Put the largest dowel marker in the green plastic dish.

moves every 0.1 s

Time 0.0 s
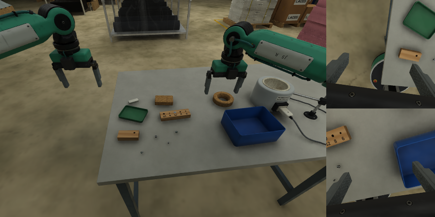C542 R557594379500600499600500505110e624550314 L425581372499600500600501505110e368539299

R500499499 L500499499
R494501501502499500500
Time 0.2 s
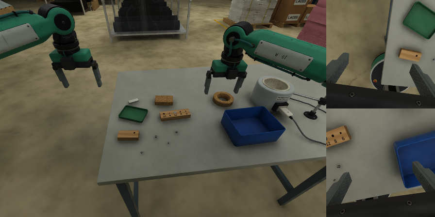C542 R557594379500600500600500505110e624550314 L425581372499600500600501505110e368539299

R484505504505498501481
R473510507509496502500
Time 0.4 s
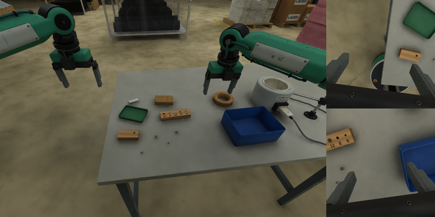C542 R552596380499600505600501507091e623551315 L425581372499600500600501505110e368539299

R465514510512495502478
R460517512514494502500
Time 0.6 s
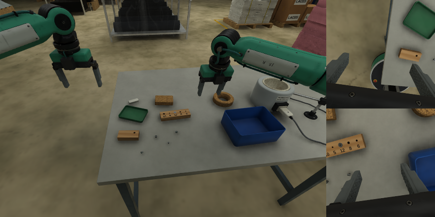C542 R544600383497599514599501511069e620552317 L425581372499600500600501505110e368539299

R458520513515494503478
R458523513516494503500
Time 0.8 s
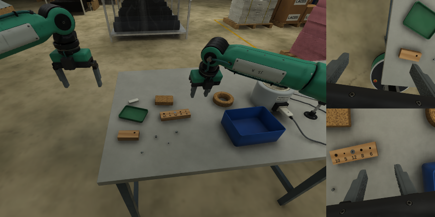C542 R535605386494597525599502516048e617555320 L425581372499600500600501505110e368539299

R460525513516493503478
R462527512516493503500
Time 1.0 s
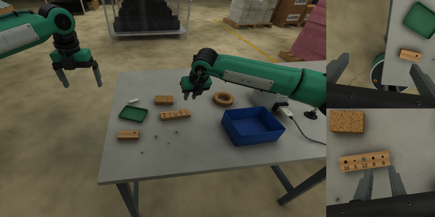C542 R526611389491593536598501522027e613558322 L425581372499600500600501505110e368539299

R465530511516494503493
R471530508514494503500
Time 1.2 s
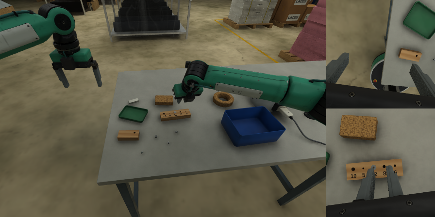C542 R519618391487588546596501526021e610562324 L425581372499600500600500505110e368539299

R479526506511495502500
R487519504507497501500
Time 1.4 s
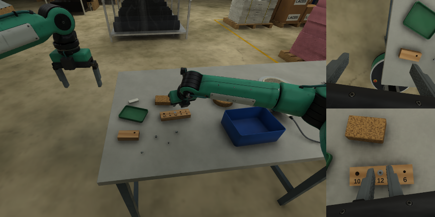C542 R514623393484584551596500530021e608567325 L425581372499600500600500505110e368539299

R493512501
R497506499
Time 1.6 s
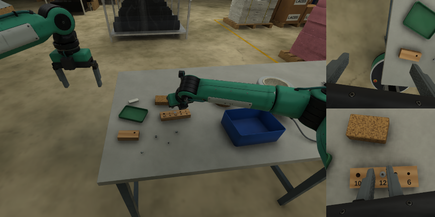C542 R513625393484584552595500530021e606568325 L425581372499600500600500505110e368539299

hold
hold
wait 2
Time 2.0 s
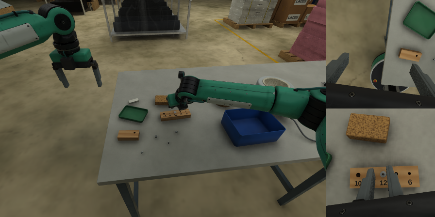C542 R513626393484584552595500530021e606569325 L425581372500600500600500505110e368539299

hold
R501498499
hold
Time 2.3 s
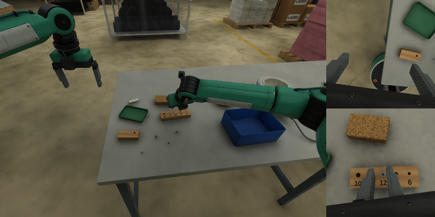C542 R513625393484584552595500530021e606569325 L425581372500600500600500505110e368539299

hold
R501500499
R500508501
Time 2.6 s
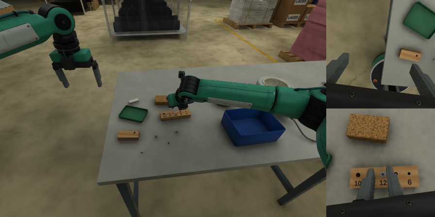C542 R513626393484584552595500530021e606569325 L425581372500600500600500505110e368539299

R500516503
R500516502
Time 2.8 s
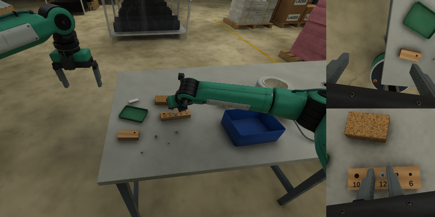C542 R513629394484584552595500530021e606571325 L425581372500600500600500505110e368539299

R501513500
R501509499
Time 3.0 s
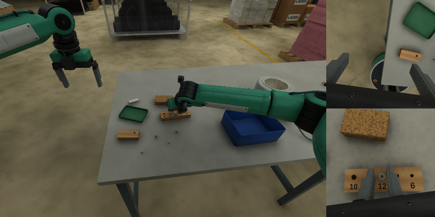C542 R513632394484584552595500530021e605572325 L425581372500600500600500505110e368539299

R501506499
R501503499
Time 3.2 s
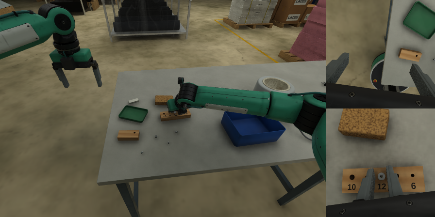C542 R513634394484584552595500530021e605573325 L425581372499600500600500505110e368539299

hold
hold
R500500499500500500492
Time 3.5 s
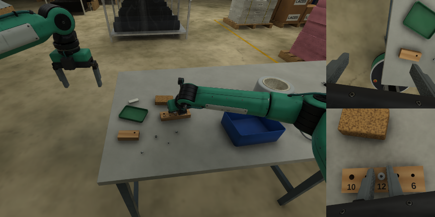C542 R513634394484584552595500530021e605573325 L425581372500600500600500505110e368539299

hold
hold
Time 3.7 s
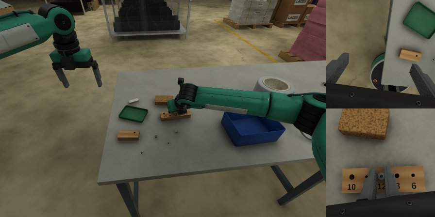C542 R513634394484584552595500530013e605573325 L425581372500600500600500505110e368539299

R501500499500500500495
hold
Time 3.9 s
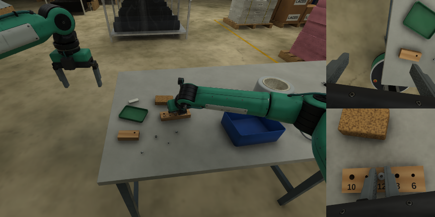C542 R513634394484584552595500530013e605573325 L425581372500600500600500505110e368539299

R501500499500500500495
R500498499
R500495499
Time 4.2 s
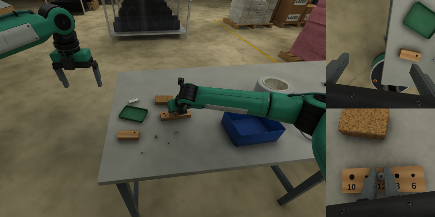C542 R513634394484584552595500530013e605573325 L425581372500600500600500505110e368539299

R500487499
R501479499
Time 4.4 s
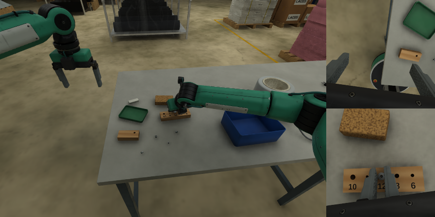C542 R513632394484584552595500530013e605572325 L425581372500600500600500505110e368539299

R501480499
hold
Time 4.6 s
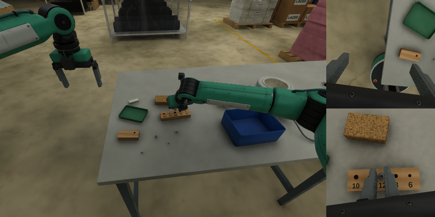C542 R513627394484584552595500530013e606570325 L425581372500600500600500505110e368539299

R500497499
hold
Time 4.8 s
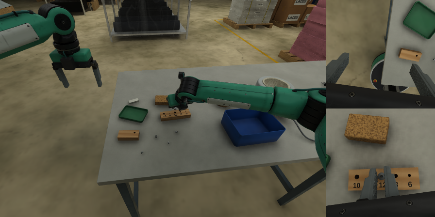C542 R513627394484584552595500530013e606569325 L425581372500600500600500505110e368539299

hold
R490493499500499500500
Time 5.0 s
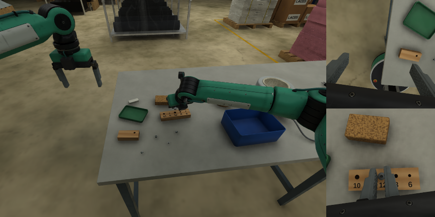C542 R513627394484584552595500530013e606569325 L425581372500600500600500505110e368539299

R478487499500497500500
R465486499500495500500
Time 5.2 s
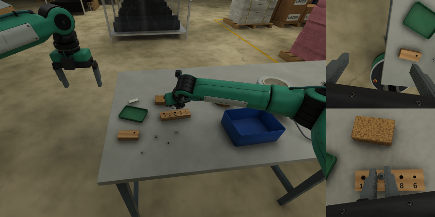C542 R508624394483584552595500532013e602568327 L425581372499600500600501505110e368539299

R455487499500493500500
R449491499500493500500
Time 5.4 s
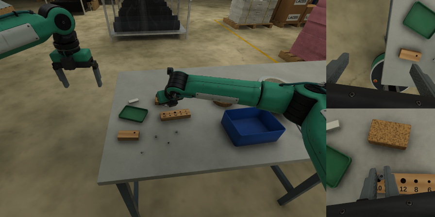C542 R498622394480584550593500537013e595567330 L425581372499600500600501505110e368539299

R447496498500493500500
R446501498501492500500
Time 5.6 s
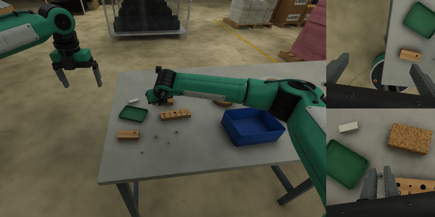C542 R487621394478584549591500542013e586567333 L425581372499600500600500505110e368539299

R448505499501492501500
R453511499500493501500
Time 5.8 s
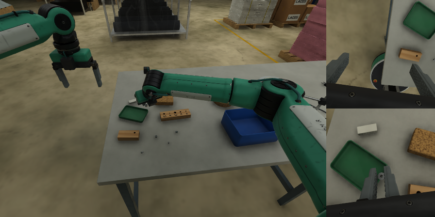C542 R475622394475584548588500547013e576568335 L425581372500600500600500505110e368539299

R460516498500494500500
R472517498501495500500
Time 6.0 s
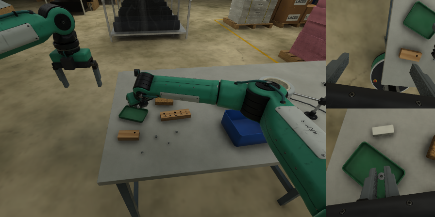C542 R465626394473584546586500551013e568570335 L425581372500600500600500505110e368539299

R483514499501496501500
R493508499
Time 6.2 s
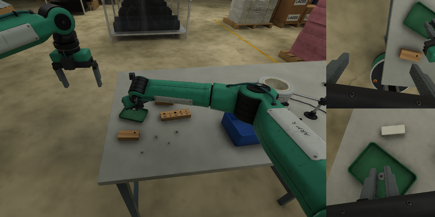C542 R461629394471584546584500554013e564572335 L425581372500600500600500505110e368539299

hold
hold
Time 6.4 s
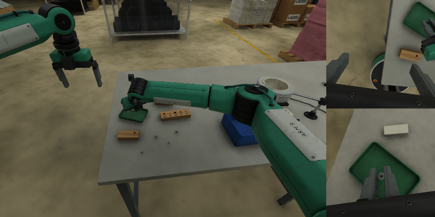C542 R460630394470584546584500554013e564573335 L425581372500600500600500505110e368539299

R501498499
R501500499
R501509499
